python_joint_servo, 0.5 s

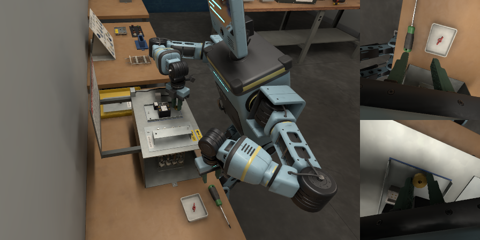R joints 114 26 -82 127 95 -97 -113, 339 -65 984, -1 0 -100, -56 83 1, 25. L joints 120 82 -94 135 -82 95 -34, 313 350 956, -14 0 -99, 99 6 -14, 42. Torso joints 422. Base. Camera 618 822 1715, -24 -71 -66, -96 27 6
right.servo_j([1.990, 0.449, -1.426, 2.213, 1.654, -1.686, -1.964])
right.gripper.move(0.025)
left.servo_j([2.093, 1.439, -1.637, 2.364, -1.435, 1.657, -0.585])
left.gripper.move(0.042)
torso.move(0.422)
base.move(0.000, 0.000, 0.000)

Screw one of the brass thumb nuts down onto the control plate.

right.servo_j([2.030, 0.450, -1.457, 2.209, 1.675, -1.659, -0.786])
right.gripper.move(0.000)
left.servo_j([2.097, 1.440, -1.633, 2.364, -1.431, 1.661, -0.586])
torso.move(0.420)
